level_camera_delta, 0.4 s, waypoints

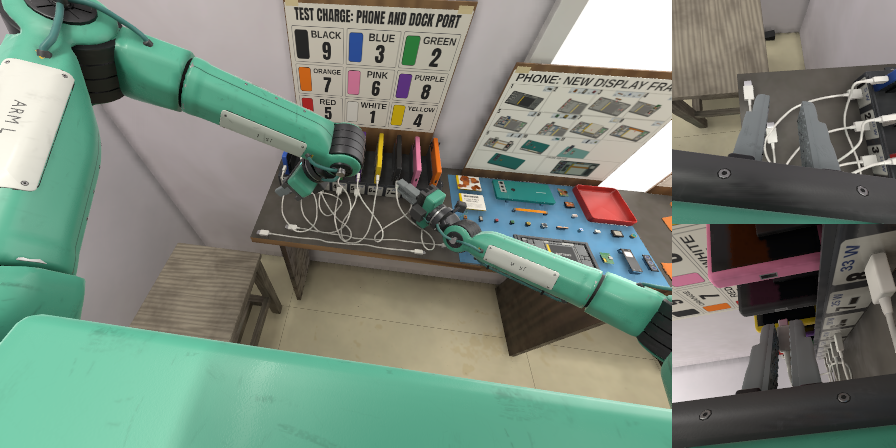R 183 548 532, -59 0 80, 0 100 0, 11. L -120 455 441, -64 71 28, 39 0 92, 25. Base. Camera 630, 0 81 59, 100 0 0

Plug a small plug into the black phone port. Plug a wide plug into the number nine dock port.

R501500509500500500490 L500500500 B500500500
